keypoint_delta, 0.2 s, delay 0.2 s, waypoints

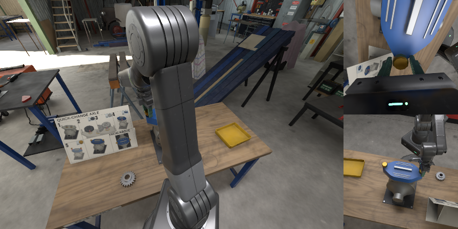R -131 479 551, 0 100 0, 61 0 -79, 46. Camera 793, 0 67 75, 100 0 0

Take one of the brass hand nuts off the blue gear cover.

R499499500560500510441500488
